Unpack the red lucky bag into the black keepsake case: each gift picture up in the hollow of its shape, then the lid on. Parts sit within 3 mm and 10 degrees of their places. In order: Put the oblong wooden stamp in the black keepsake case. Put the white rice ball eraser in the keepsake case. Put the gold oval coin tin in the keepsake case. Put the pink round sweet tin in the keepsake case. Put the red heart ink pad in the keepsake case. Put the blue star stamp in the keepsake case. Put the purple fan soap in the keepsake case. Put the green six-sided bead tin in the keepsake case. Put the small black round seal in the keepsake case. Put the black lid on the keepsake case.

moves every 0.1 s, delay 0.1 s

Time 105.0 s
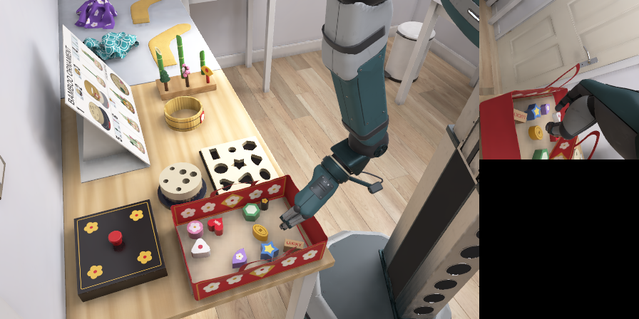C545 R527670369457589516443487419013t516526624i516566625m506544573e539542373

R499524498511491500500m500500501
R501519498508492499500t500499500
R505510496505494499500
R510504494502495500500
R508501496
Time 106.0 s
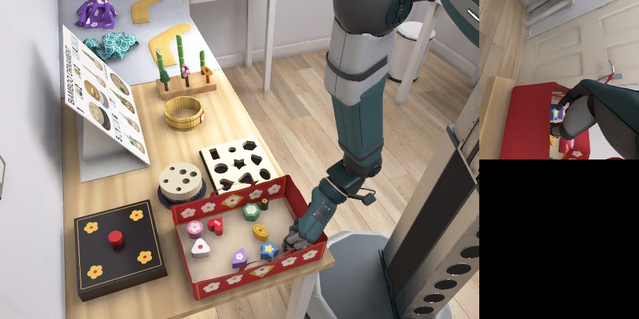C545 R529681367453586522457500410018t515524624i516570625m506544575e543549371

R500513500
R500507500
hold
hold
Rt500504500i500496500
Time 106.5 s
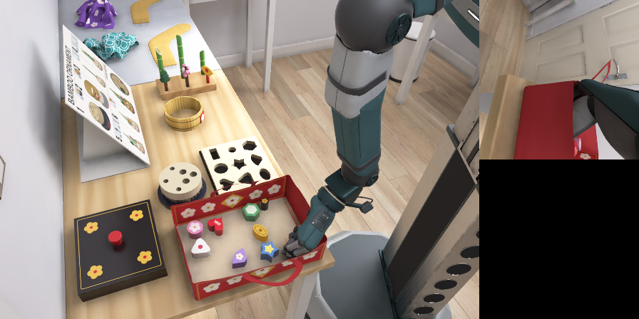C545 R529687367453586522457500410018t515524624i516570625m506544575e544554372

hold
Rt500504500
Rt500503500i500496500
Rt500503500i500496500
Rt500503500i500496500
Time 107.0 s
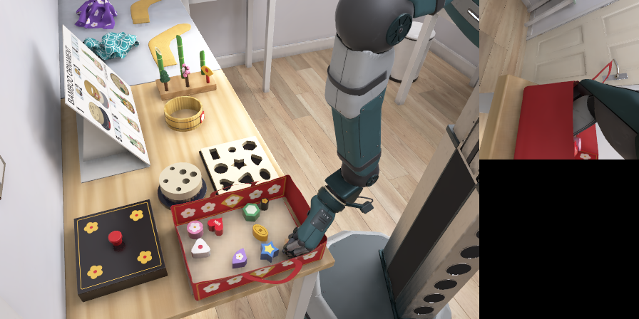C545 R529687367453586522457500410012t515528624i516566625m506543574e544554372

Rt500503500i500496500
Rt499500500i500499500
Rt500505499i500494499m500500498
Rt501508498i501492497m500500497
Rt501508498i501492498m500500497
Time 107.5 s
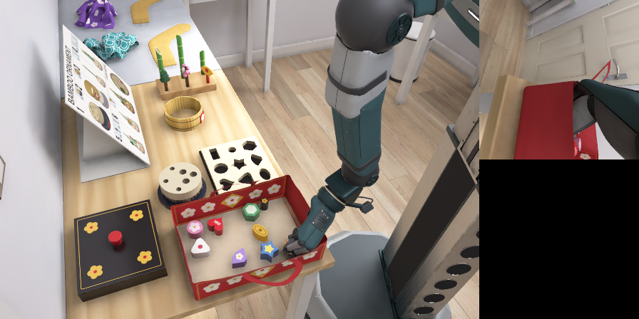C545 R529687367453586522457500410009t515529624i516563626m506544574e544554372

Rm500500497
Rm500500497
Rm500500497
Rm500500497
R500498500
R500487501500501499500m500500497
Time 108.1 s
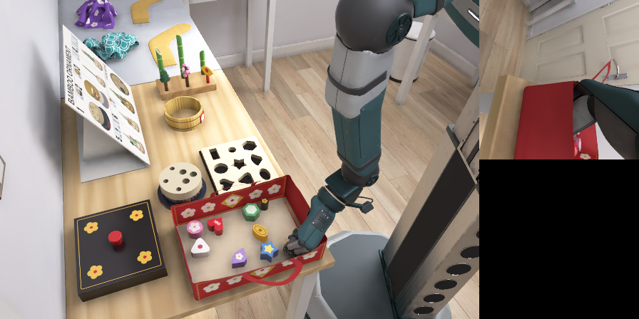C545 R529687367453586522457500410007t516531624i515562625m506544568e544554372

R499475504499502499500
R497465513498506499500m500500497
R496460524497511498500
R494462536496515498500
R491469544497517499500
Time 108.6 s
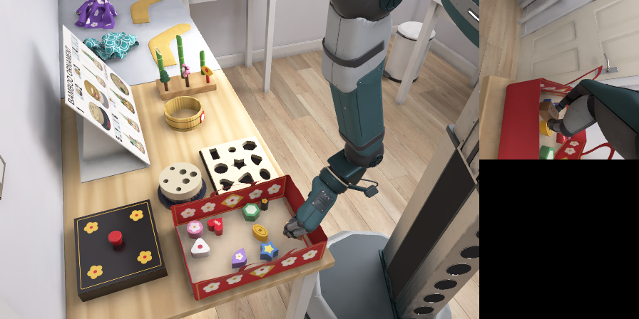C545 R529673372457587524449498414007t516531624i516562625m507544565e539541374

R489476549498518499500
R487481551498519499500
R484487553499519500500
R480492553499518500500
R476498552500517500500
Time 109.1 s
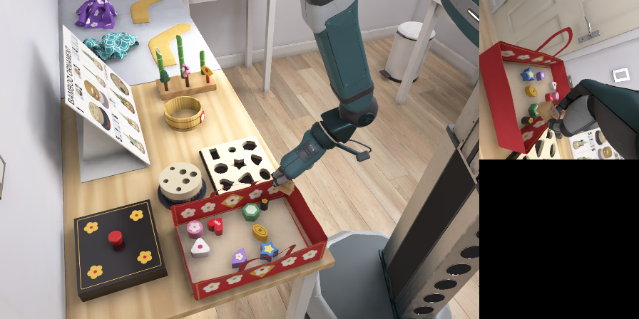C545 R522660399469590532422496438007t516531624i515562625m507544564e529529401

R473504551500515500500
R470509547501513500500
R467513544501510500500
R464516541502508500500
R463518538502506500500
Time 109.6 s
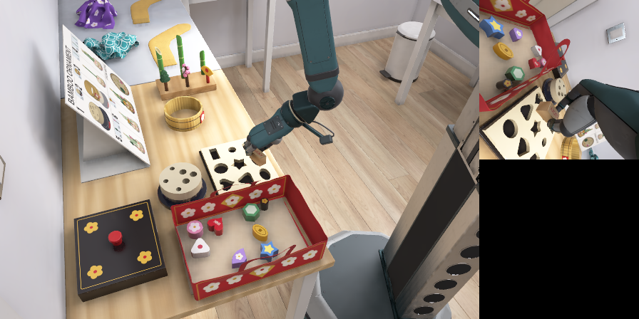C545 R506665424478589539409496459007t516531624i515562625m507544564e529530421

R463520535503504500500
R462520532503503500500
R463521529503502500500
R466521526504500500500
R474518519504499500500
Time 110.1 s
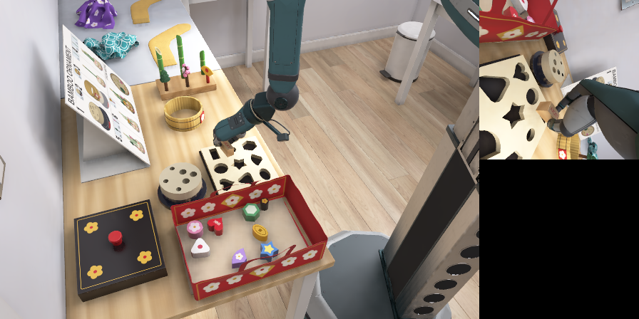C545 R488675440481588545407498464007t516531624i515562625m507544564e531539428

R483513512
R492507505501500500500
hold
R499500500
hold
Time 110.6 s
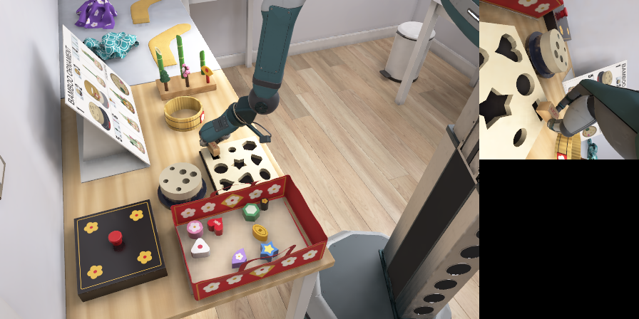C545 R480681446481586548407500464007t516531624i515562625m507544564e533547430

hold
R501500500497503499500
R501500500493506498500
R500500500491509497500
R500500501490510497500
R500500501492508497500
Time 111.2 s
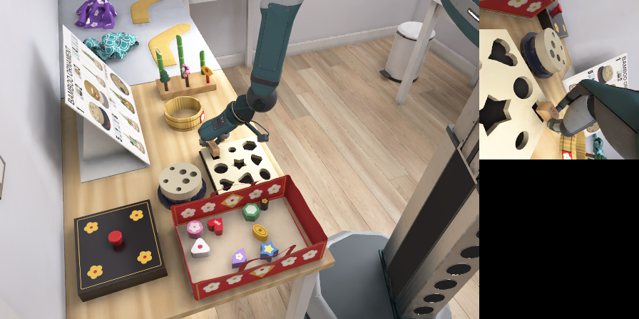C545 R480681446487590542404500471007t516531624i515562625m507544564e533546431

R500501501494506498500
R500504500
R501506500499501500500
R501507500
R500507500
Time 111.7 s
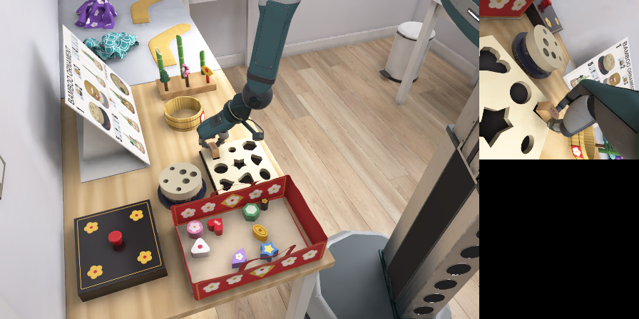C545 R480683446494594534402500480007t516531624i515562625m507544564e534547432

hold
hold
hold
R500497500
R500493500
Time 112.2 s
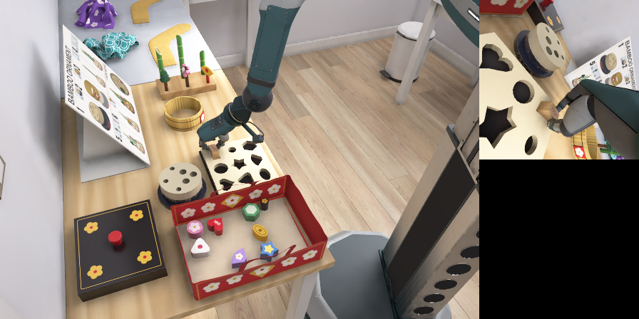C545 R481684446493594534402500480007t516531624i516562625m507544564e534548431

R500491500
R500492500
R500496500
hold
hold
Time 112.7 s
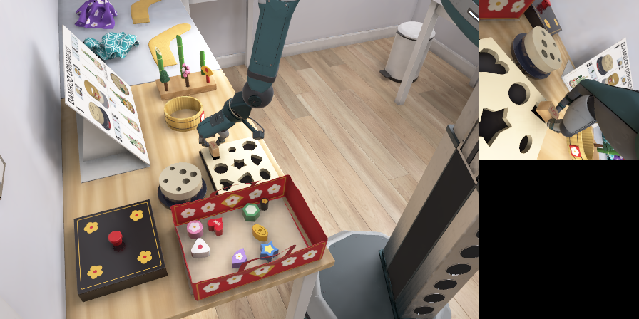C545 R480681446493594534402500480007t516531624i516562625m507544564e533545432

R500501501499501500500
R500503501
R500505501499501500500
R500506500
R500506500
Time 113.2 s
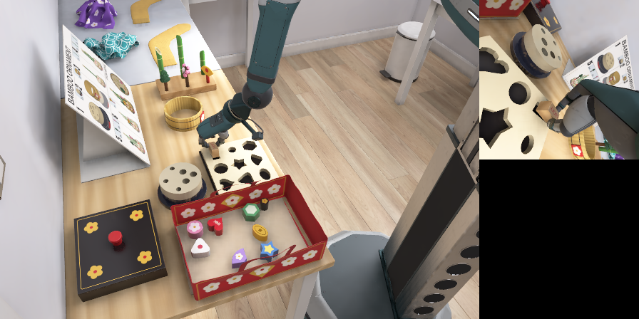C545 R481683446494594533402500482007t516531624i516562625m507544564e534547432

R500505500
R500503500
hold
hold
R500497500
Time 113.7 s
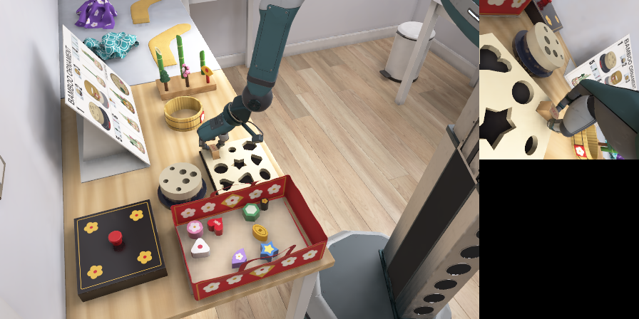C545 R480684446494594533402500482007t516531624i516562625m507544564e534548432

R500493500
R500492500
R500492501
R500495501
R500498500
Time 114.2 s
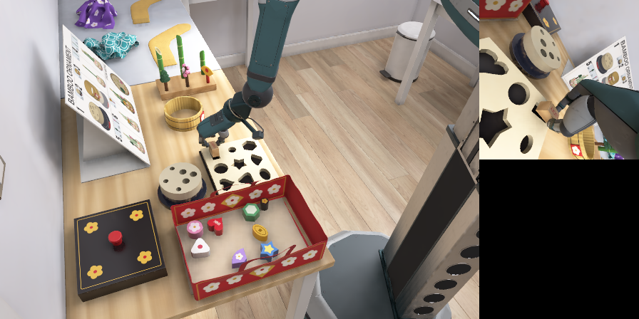C545 R481681446494594534402500482007t516531624i516562625m507544564e533545432

hold
R500500500
hold
R500502501
R500505501
R500506500
R500506500
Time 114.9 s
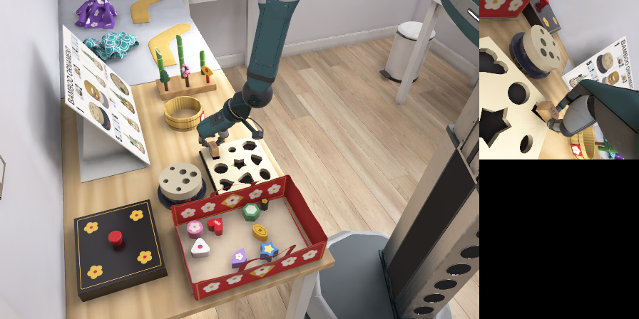C545 R480682446494594534402500482007t516531624i516562625m507544564e533546432

R500505500
R500505500
hold
hold
hold
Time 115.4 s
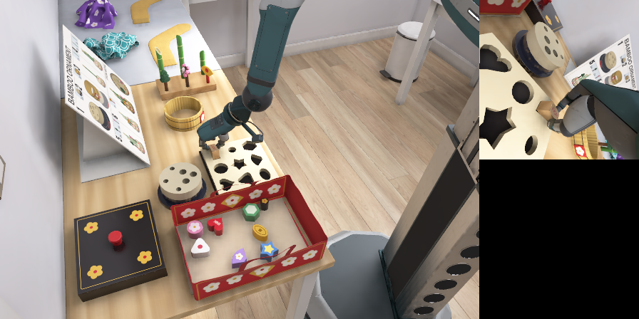C545 R480684446494594533402500482007t516531624i516562625m507544564e534548432

R500497500
R500494500
R499492501
R499492501
R500495500
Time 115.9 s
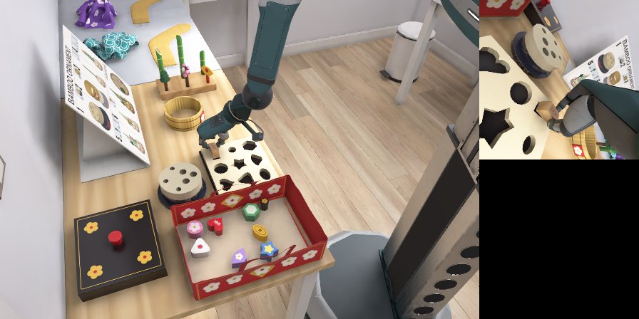C545 R480682446494594534402500482007t516531624i516562625m507544564e533545432

hold
hold
hold
R500502501
R500504501
R500505500
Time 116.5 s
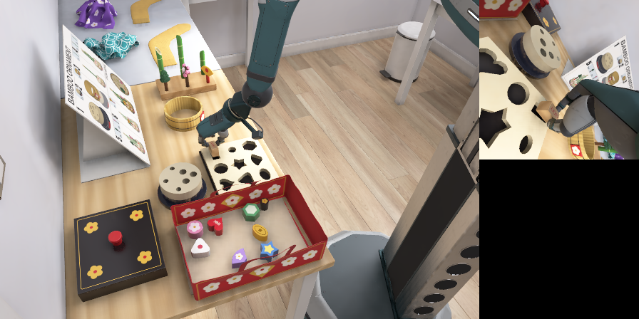C545 R480682446494594534402500482007t516531624i516562625m507544564e533546432

R501506500
R500506500
R500505500
R500503500
hold
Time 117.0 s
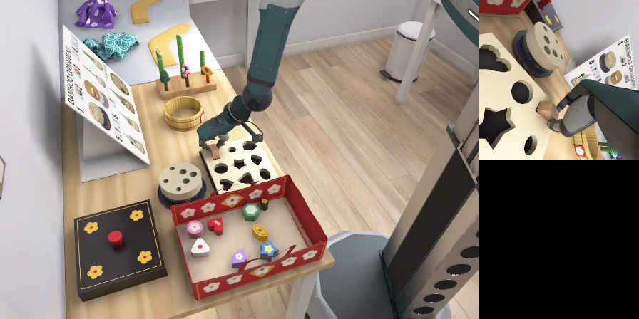C545 R480684446494594534402500482007t516531624i516562625m507544564e534549432

hold
R500497500
R500494500
R500492501
R500492501
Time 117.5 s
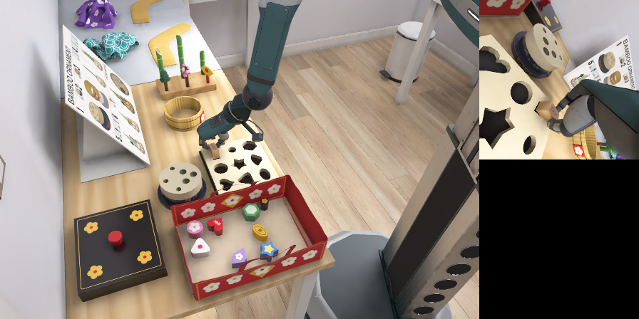C545 R480682446494594534402500482007t516531624i516562625m507544564e534546432

R500495500
hold
hold
R500502501
R499504501
R499506500
